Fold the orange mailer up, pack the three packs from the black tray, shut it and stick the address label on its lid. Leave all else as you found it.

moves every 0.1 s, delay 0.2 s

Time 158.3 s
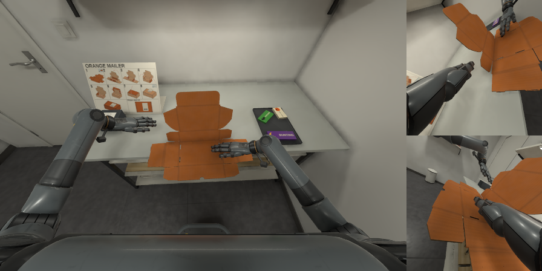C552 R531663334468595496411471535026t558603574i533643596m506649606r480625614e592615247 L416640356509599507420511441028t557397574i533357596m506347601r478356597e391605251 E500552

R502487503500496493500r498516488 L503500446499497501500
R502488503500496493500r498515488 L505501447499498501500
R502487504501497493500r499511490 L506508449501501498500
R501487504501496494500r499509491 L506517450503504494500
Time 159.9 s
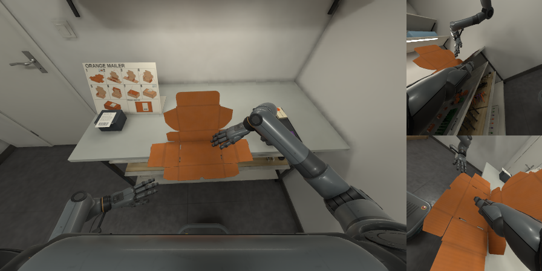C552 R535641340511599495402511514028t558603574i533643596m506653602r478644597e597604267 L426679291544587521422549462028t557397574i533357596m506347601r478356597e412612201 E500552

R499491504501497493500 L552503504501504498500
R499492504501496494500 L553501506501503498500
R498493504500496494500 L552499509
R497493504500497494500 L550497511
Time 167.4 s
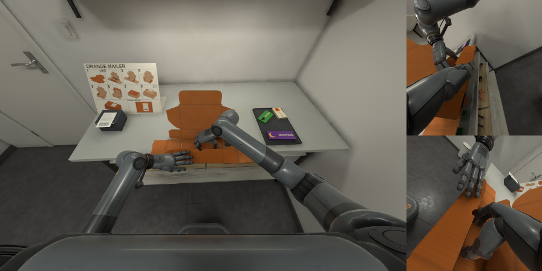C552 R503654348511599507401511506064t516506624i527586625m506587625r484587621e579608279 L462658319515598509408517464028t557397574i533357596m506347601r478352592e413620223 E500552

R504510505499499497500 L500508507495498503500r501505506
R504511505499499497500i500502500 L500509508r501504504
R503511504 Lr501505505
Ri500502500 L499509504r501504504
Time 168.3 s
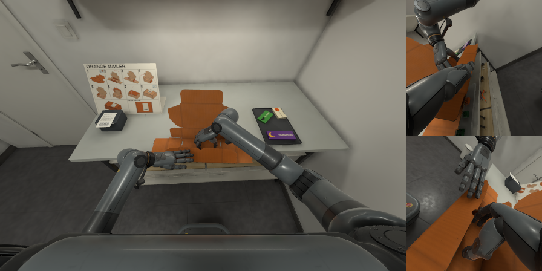C552 R503654350511599507401511503064t516506624i527586625m506587625r484587621e578607282 L463658322516598510409518463028t557397574i533357596m506347601r478355597e413621226 E500552

L494496506495505503500r500501499
L494493505496505502500r500502500
Ri500503500 L495496497498503499500r500500498
R503510502 L497500488499500497500r500498497e502500485
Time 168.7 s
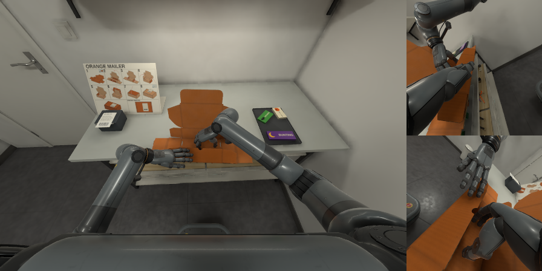C552 R503654349511599507401511503064t516506624i527587625m506587625r484587621e578607281 L461655322515599506406516470028t557397574i533357596m506347601r478357597e411620229 E500552

L499503483500499495500r500500501e505500478
Ri500503500 L500504483501500493500e505498476
L501507484502500491500
L502510484502499490500r500502503
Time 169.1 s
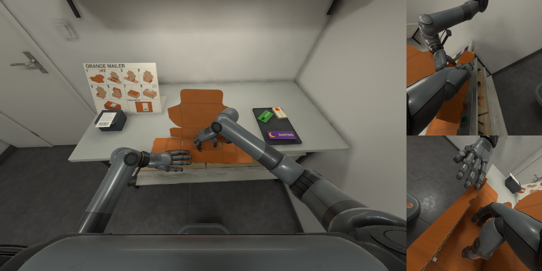C552 R503653349511599507401511502064t516506624i527587625m506587625r484587621e578607281 L460654316521598507407522472028t557397574i533357596m506347601r478355594e411619224 E500552

L502513485502500490500r500499500
L501513485502500491500r500500501
L496510481
L488505478499499501500r500500501
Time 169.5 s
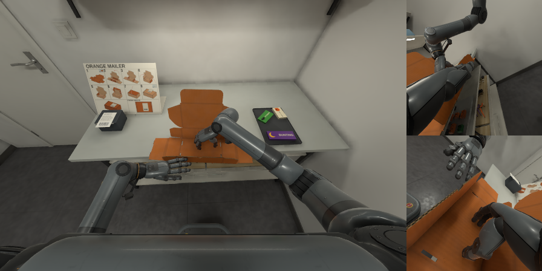C552 R503654349511599507401511502064t516506624i527587624m506587625r484587621e578607281 L462658308535593511411537473028t557397574i533357596m506347601r478356597e414618214 E500552

L474493486498498506500
L461482497497497508500
L455478503496497509500e483491499
L454477505496497508500r500500499e483492503
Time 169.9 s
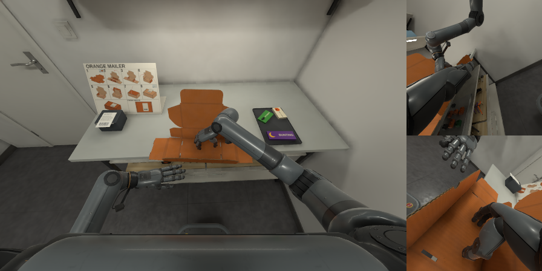C552 R503654349511599507401511502064t516506624i527587624m506587625r484587621e578607281 L453657301532594511411534471028t557397574i533357596m506347601r478356597e413614205 E500552

Ri500503501 L454476507496496509500e481491506
L455475509495495510500r500500499e480491509
L456475512495495510500
L459475516495495510500
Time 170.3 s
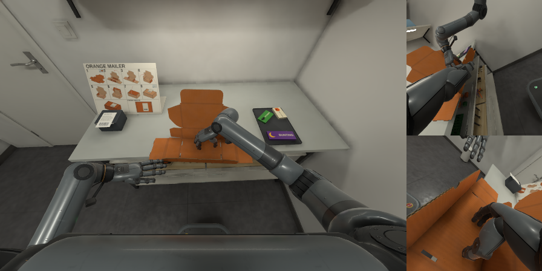C552 R503654349511599507401511502064t516506624i527587624m506587625r484587621e578607281 L435648302520598508409522465028t557397574i533357596m506347601r478356597e405610205 E500552

Ri500504500 L468479524495495511500
L479486533495496511500
L492499543495498509500
L503511549496501507500
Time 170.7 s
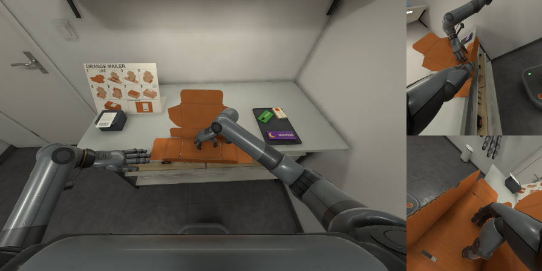C552 R503654349511599507401511502064t516506624i527586625m506587625r484587621e578607281 L416636310502600502410502456028t557397574i533357596m506347601r478356597e395606214 E500552

L508521549497502506500
L510529545498502505500
L510537536499501504500
L508541528499501503500e513510524
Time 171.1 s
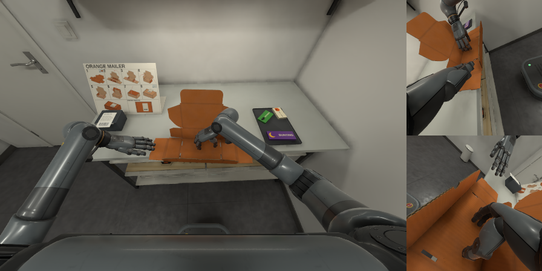C552 R503654349511599507401511502064t516506624i527587625m506587625r484587621e578607281 L416640327492600496410491457028t557397574i533357596m506347601r478356597e389605236 E500552

L505529516500501502500
hold
hold
hold
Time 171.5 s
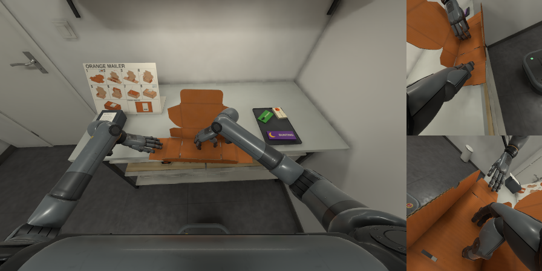C552 R503653349511599506401511502064t516506624i527587625m506587625r484587621e578607281 L419654339487599493410486458028t557397574i533357596m506347601r478356597e393608248 E500552

hold
hold
L500503503
L500503503
hold
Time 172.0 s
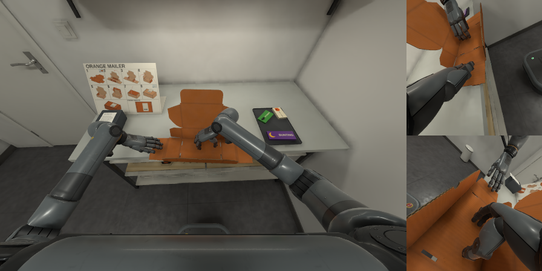C552 R503653349511599507401511502064t516506624i527587625m506587625r484587621e578607281 L419654339487599494410486458028t557397574i533357596m506347601r478356597e393608247 E500552

hold
R503509501 L500508502
R503508501 L499515501
R502507500 L495516499
R502506500 L493515497
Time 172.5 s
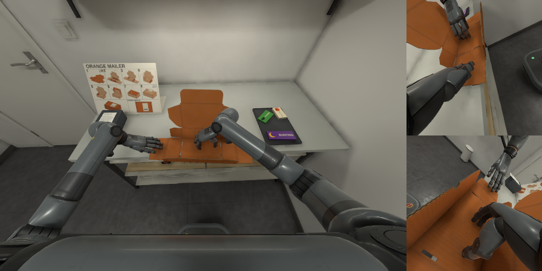C552 R503653349511599507401511502064t516506624i527587625m506587625r484587621e578607281 L419656339487599494410486458028t557397574i533357596m506347601r478356597e394608248 E500552

R501506501500499497500 L495513494499498501500m500503504
R501506501500497497500 L498509491498497502500m500504505r500501502
R501506501500497498500 L500508490497496503500i500502503m500505507r500501502
R501506501500497498500 L500507489496497503500i500503504m500506508
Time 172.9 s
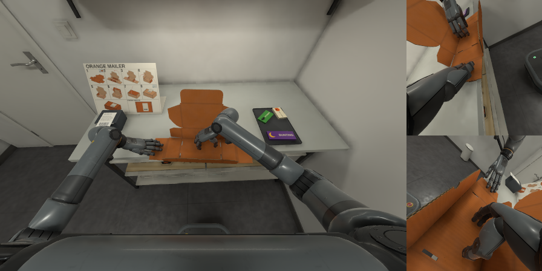C552 R503653349512599507401512502065t516506624i527588625m506587625r484587621e578607281 L418659338490599497410490457032t557397574i534355594m506341594r478354595e394609245 E500552

R502506501500496497500i500501501 L500507487496498503500m500508510r500503504
R502506502500496497500 L501507487497498503500i500502503m500508511
R501506501499497498500 L501507488497498503500i500503503m500509512
R501507501499497498500 L500507489497498504500m500510512
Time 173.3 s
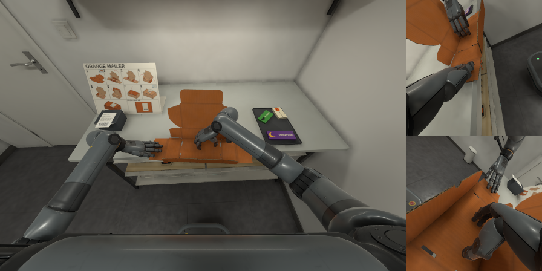C552 R503653349512599508401512497065t516506624i527589625m506587625r484587621e578606282 L418660335491599496413490452033t557397574i534355594m506341593r478353594e394610240 E500552

Ri500500499 L500507492m500513515
Ri500500499 L499507494496501503500i499504505m500515516
R502506500i500499499 Li499504505m500513515
L498508496m500514515
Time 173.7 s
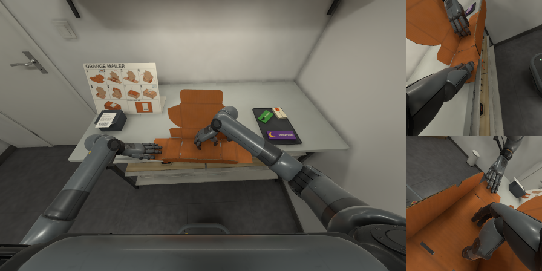C552 R503653350511599508401511493065t516506624i527588625m506587625r484587621e577605283 L419659332491600496416490447031t557397574i533356595m506342595r478354596e395610236 E500552

R502504500i500498500 Lm500514515
R502494500 Li499504504m500515516
R502481498500501498500t501499500i500498501m500502500r500502500 Lm500516516
R501467492499510499500i500500501 L498508493m500516517r500502501
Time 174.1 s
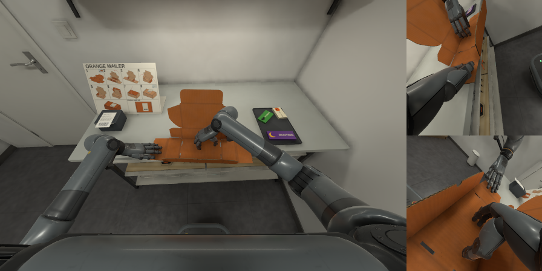C552 R503653350511599508401512493065t516506624i527589624m506587625r484587621e577605283 L419659331492600496415491447030t557397574i533357596m506343596r478355597e395610235 E500552

R502461484497520499500t500497500i500503500m500503500r500503500e510504489 L499509491496500504500m500517517r500502501
R503463481497524500500e508507486 L499509489495499504500m500517517r500502501
R503470483497524500500t500497500i500503500m500503500r500502500 L500509489495499505500m500518518r500503502
R502481486497524501500r500502500 L500509491495499505500m500518518r500501501
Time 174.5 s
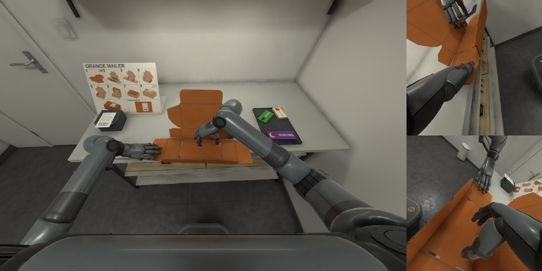C552 R504639345513599503402513512068t517505624i527589625m506589625r484589621e580605281 L420659330492600497416492447029t557397574i533359598m506344598r478357598e395610234 E500552

R501490488498524501500t500498500i500502500m500502500r500502500 L500510491495499504500m500519518
R500495488500525502500 L500510490495499504500
R498497487501525502500t500498500m500502500r500502500 L500510488i500501501r500500501
R497498488502524502500m500501500r500501500 L500510488494500505500m500520518
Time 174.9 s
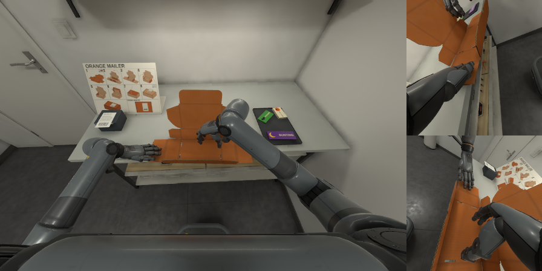C552 R506631338511599495413512547073t517502624i528592625m506592625r483592621e583609274 L420659328493600497418492443028t557397574i533359598m506345599r478358598e395610231 E500552

R496499490502524502500i500501500m500502500r500501500 L500510490494500505500i500499500m500520518r500498499
R496500492502524503500t500499500m500501500r500501500 L500510490494500505500i500499499m500521519
R495500493502522502500 L500510489494500504500
R497500496501514501500 Li499504503
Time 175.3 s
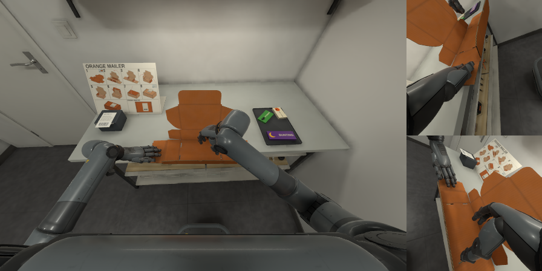C552 R504630333505600495436507577076t517501624i528592625m506593625r483593621e581614266 L421659326493600497420492441029t557397574i533358598m506346600r478356598e396611228 E500552

R498501499 Li500499498m500521519r500499499
Li500498497m500521518
L499511495494501505500i500497496m500521518r500501500
R499500501 Li500497495r500501501
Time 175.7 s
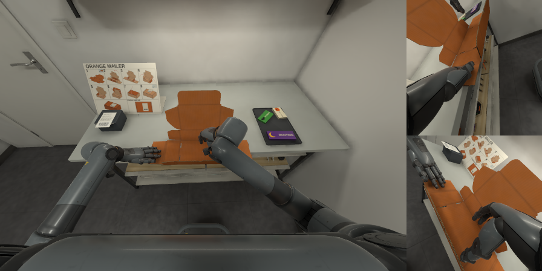C552 R504630331502600496451505587077t517500624i528593625m506593625r483593621e579617262 L421659325493600497420493440027t557397574i533360600m506347601r478355597e396611227 E500552

Li500497495
L498511495i500497494
hold
R499501501 Li500499497
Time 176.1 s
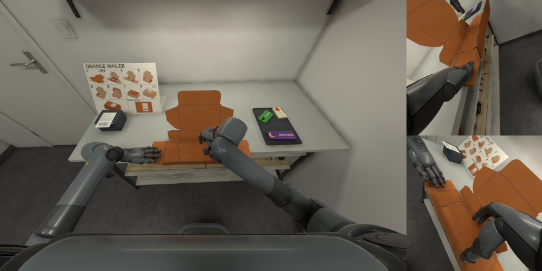C552 R503630331502600496450505587077t517500624i528593625m506593625r483593621e579617262 L422659325493600497421493439027t557397574i533359599m506347601r478356597e396611226 E500552

R499502502 Li500499500
hold
Li500501502
Li500501501
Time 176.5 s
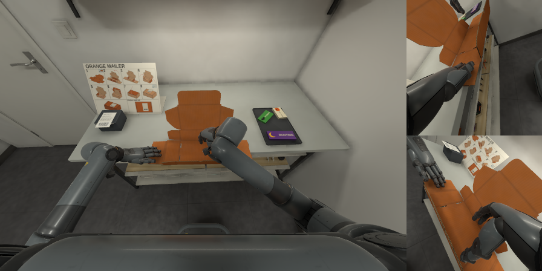C552 R503630332502600495450505587077t517500624i528593625m506593625r483593621e578617262 L421659325493600497421493439029t557397574i533356595m506347601r478356597e396611226 E500552

hold
R497501495502505500500i500501500
R492503485505514501500
R490505481508520503500t500499500i500501500m500501500r500501500
R490508484509521503500i500501500
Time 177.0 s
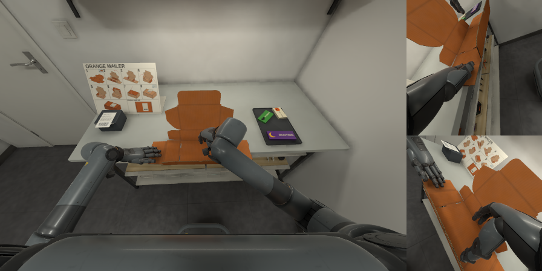C552 R503630331502600497453504588077t517500624i528593625m506593625r483593621e578618261 L421659325493600497421493440028t557397574i533357596m506347601r478356597e396611226 E500552

R491513490509521503500m500501500r500501500
R492518496510519503500m500501500r500501500
R493528502511515502500
R494541508512510501500
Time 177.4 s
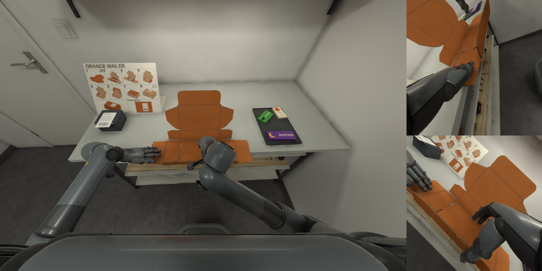C552 R499633325499600508478492597079t516499624i528594625m506594625r483594621e574622250 L421659325493600497421493439028t557397574i533357596m506347601r478356597e396611226 E500552

R497546513510505500500
R499542516505502500500e503499501
R500533514500501500500e501499506
R500522508496500500500
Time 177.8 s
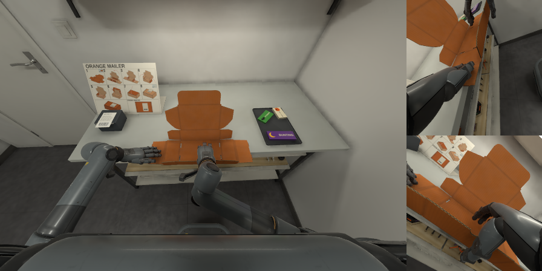C552 R497649327500597526499474597079t516499624i528594625m506595625r483595621e572624244 L422659325493600497421493439028t557397574i533357596m506347601r478356597e396611226 E500552

R500511504492500500500
R500508503486500500500
R500507505482500500500
R500507505481499499500
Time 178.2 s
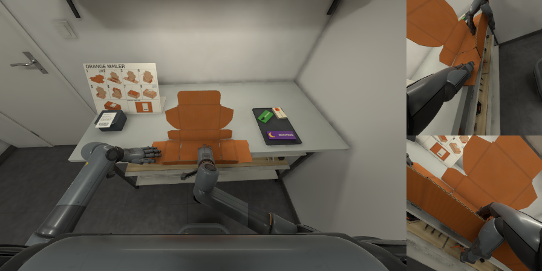C552 R497658331500597523500477597080t516499624i528595625m506596623r483595621e571624246 L421659325493600497421493439028t557397574i533357596m506347601r478356597e396611227 E500552

R501506505480499499500t501499500m500499503
R501504505479499499500i500501500
R500505504482499499500 L500506498
R500508502488499500500t500500499i500502500 L504498502
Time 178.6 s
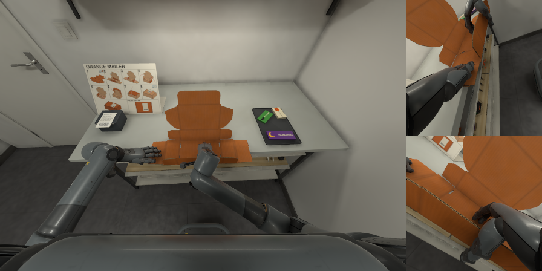C552 R496656333500600506500494600079t517499624i528594625m506595623r483595621e566624252 L421659325493600497421492439028t557397574i533357596m506347601r478356597e396611227 E500552

L505488506496502502500
Rm500502502 L501479509499503498500m500517513
Rt499500500i500504499m500503502 L497477512503502493500m500512508
L496482513507502489500m500492494e504503501
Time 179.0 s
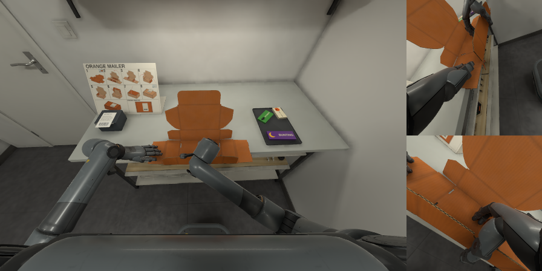C552 R497654333500600490500510600078t518498623i528592625m506593624r483595621e563624255 L423655326493600495421491440022t557397574i533357596m506359613r478356597e396611229 E500552

Ri500504499m500504502 L497487513509502486500m500485489
Ri500500501 L498490514510501485500m500484487
R500511498495499500500m500505502 L499491514510501485500m500490491
Rt499501500i500498500 L500493515510501485500m500492492
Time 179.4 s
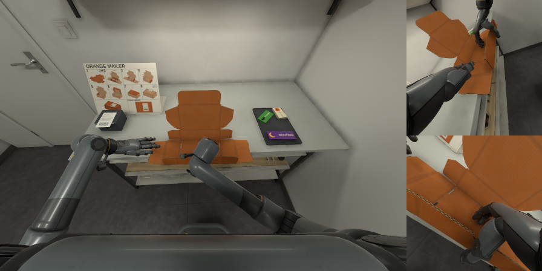C552 R497654333500600490500510600080t517498623i528596624m506593624r483595621e563624256 L423647330505600503419506442020t558397574i533357596m506364616r478356597e397611230 E500552

Rt500501501i500498500m500506503 L501495515510501485500m500495495
L502497516510501485500
Rt500501501m500507502 L503499516510501485500
L504500517510501486500
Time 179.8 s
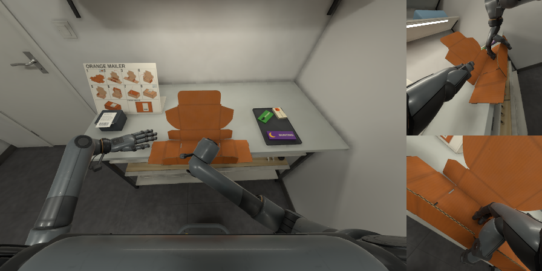C552 R497654333500600490500510600079t516498623i528595625m506593624r483595621e563624256 L424642337531593520423537448028t558397574i533357596m506348602r478356597e401615231 E500552

Rm500507501 L505501518510501486500
Rt500501500 L507502519510501485500
Ri500499500m500501500r500496500 L506503516508501488500
Rt500505501i500497501m500499500r501494500
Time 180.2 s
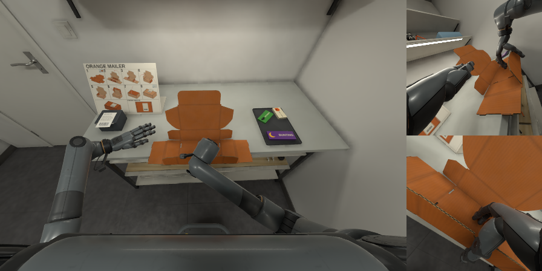C552 R497653333500600491500509600079t517499624i528595625m506594625r483595621e563624256 L426641344551579533433561457028t558397574i533357596m506347602r478356597e407618237 E500552

Rt500507501i500496501m500498500 L500501503500500499500
Rt500505500i500497500
Rt500502500r500498500
hold
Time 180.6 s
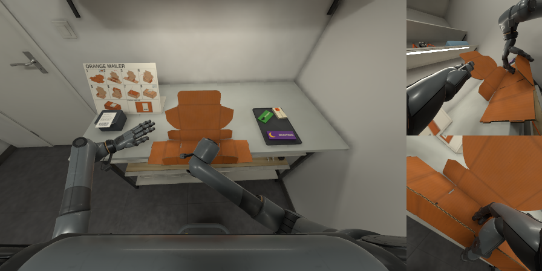C552 R497654333500600490500510600075t517502625i528593625m506593624r484590621e563624255 L428641348560570538440571462028t558397574i533357596m506347602r478356597e410620241 E500552

Ri500497500m500498501r500497500
Rt500499500 L499502501
Rt500498500
Ri500498501m500499501 L499501501
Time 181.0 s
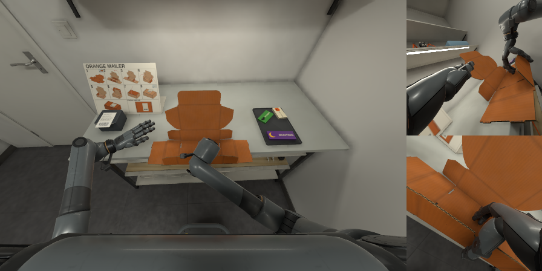C552 R497654333500600490500510600073t517503625i528593625m506592624r484587621e563624255 L428641348560571538440571462028t558397574i533357596m506347602r478356597e410620241 E500552

hold
Rt500499499i500499500
Rt500499499
Lt511507504i499505505m500502502
Lt523531520i498515515m500512511r501505505
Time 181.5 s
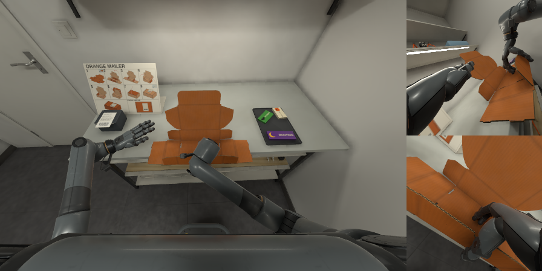C552 R497654333500600490500510600075t517501624i528593625m506592624r484586621e563624255 L428641348560571538440571462028t558397574i533357596m506347602r478356597e410620241 E500552

Lt515561538i497523520m500527518r502515513
Lt482585546i497530521m500534519r503529520
Lt444588532m500530511r502524515
Lt444562513i498514507m500520505r502515508
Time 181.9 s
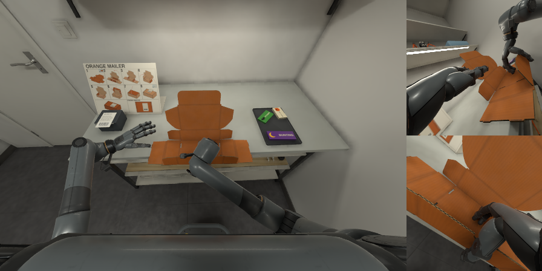C552 R497654333500600490500510600076t517500623i528593624m506592624r484586621e563624255 L428641348560571538440571462049t579435600i531374613m506366616r479365606e410620241 E500552

Lt463531500i499506503m500511502r501512505
Lt485513497
L500500501t494502499i500504501m500505500r501509502
R500511496 L502497503m500504500
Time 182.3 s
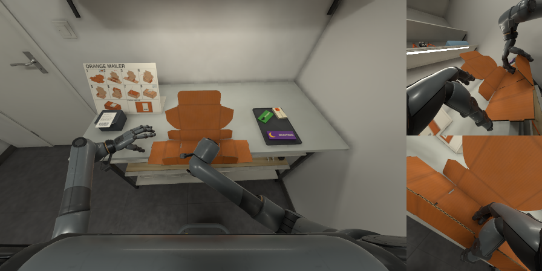C552 R497654333500600490500510600076t517500623i528593624m506592624r484586621e563624255 L428641348560571538440571462096t521509623i529393623m506392624r482389620e410620241 E500552

L503495505t498497501i500502501r500503500
R500512495 L504494506499500501500i500500499m500504501r500504500
R500512494 L504495506t500495501i500500499m500503500
R500513493 L504495506t500495501i500501500m500501500r500505500
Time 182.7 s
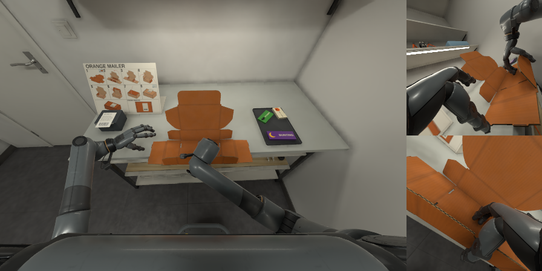C552 R497654333500600490500510600077t517500623i528594624m506593624r484586621e563624255 L429639349560571538440571462095t517509623i529399625m506396624r482396621e410620241 E500552

L504496506t500487502i500504502m500503500r501505500
R500513494 L504497507500500501500t500497500i500505500m500504500r500505500
L504498507t500498499i500504499m500505500r501506500
L503498507499500501500t500501499i500501499m500505500
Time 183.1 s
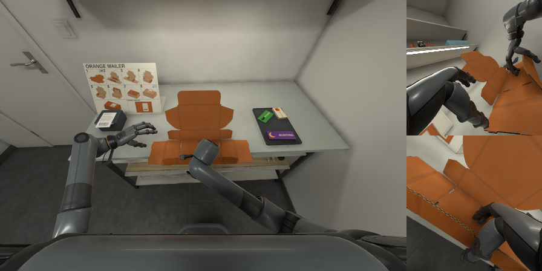C552 R497654332500600491500509600079t517500623i528596624m506595623r484586621e563624254 L431637351559572537440570462084t517501625i528401626m506399625r483402621e409619242 E500552

L503498507t500498499i500502499m500505500r501506500
L504499507t500496500i500505500m500505500
L504499507t500495500m500505500r501506500
L504499508499500501500t500495500i499505500m500505500
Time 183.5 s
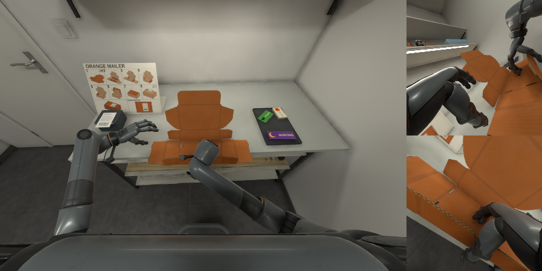C552 R497654332500600491500509600079t517500623i528596624m506595623r484586621e564624254 L432636353558573537439569461079t517500624i528405625m506405625r483407621e409619244 E500552

L504500508t500495500i499505500m500505500r501505500
Rt500499500 L504501507t500496500i499505500m500505500r500504500
L504501507500500501500t500496500i499505500m500505500r500505500
L504500508t500496500i499505500m500505500r500504500
